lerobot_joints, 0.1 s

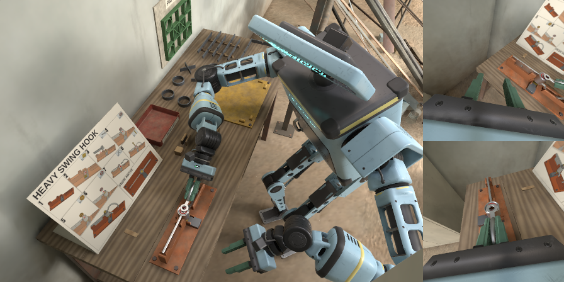R joints 100 23 -85 100 -141 43 42, 588 63 88, 55 61 -57, 74 -67 -1, 10. L joints 66 72 -38 128 -137 57 46, 554 327 156, 80 -14 -58, -17 -98 0, 44. Torso joints 383. Base. Camera 698 565 1001, -22 -60 -77, -94 34 1
{"right_j1.pos": 99.9, "right_j2.pos": 23.1, "right_j3.pos": -85.0, "right_j4.pos": 99.5, "right_j5.pos": -140.8, "right_j6.pos": 43.4, "right_j7.pos": 42.5, "right_grip.pos": 9, "left_j1.pos": 65.8, "left_j2.pos": 71.8, "left_j3.pos": -37.6, "left_j4.pos": 127.7, "left_j5.pos": -137.4, "left_j6.pos": 57.1, "left_j7.pos": 46.2, "left_grip.pos": 40, "t1.pos": 382.9, "forward.pos": 0.0, "left.pos": 0.0, "turn_left.pos": 0.0}

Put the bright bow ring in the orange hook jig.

{"right_j1.pos": 100.1, "right_j2.pos": 22.1, "right_j3.pos": -85.0, "right_j4.pos": 98.2, "right_j5.pos": -140.5, "right_j6.pos": 43.2, "right_j7.pos": 42.1, "right_grip.pos": 0, "left_j1.pos": 65.8, "left_j2.pos": 71.9, "left_j3.pos": -37.6, "left_j4.pos": 127.7, "left_j5.pos": -137.4, "left_j6.pos": 57.1, "left_j7.pos": 46.2, "left_grip.pos": 40, "t1.pos": 383.0, "forward.pos": -0.1, "left.pos": 0.1, "turn_left.pos": 0.0}
